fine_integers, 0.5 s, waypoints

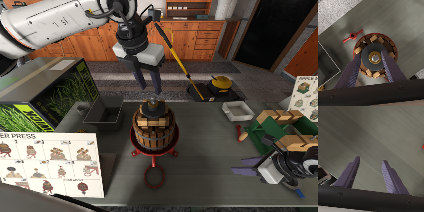R 416 -265 104, 24 24 -94, 71 -71 0, 56. L 483 141 385, 31 -8 -95, -25 -97 0, 54. Base. Head 15 44. Camera 149 21 636, 69 19 -70, 26 -97 0
41570,-26475,10419,-27437,-11323,-4858,5640,48325,14099,38496,30355,-3841,5002,5358,0,0,0,2622,7691

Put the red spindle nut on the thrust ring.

41569,-26443,10427,-27439,-11326,-4853,5640,53064,25690,39877,30531,-2636,5369,5358,1,6,0,2620,7691
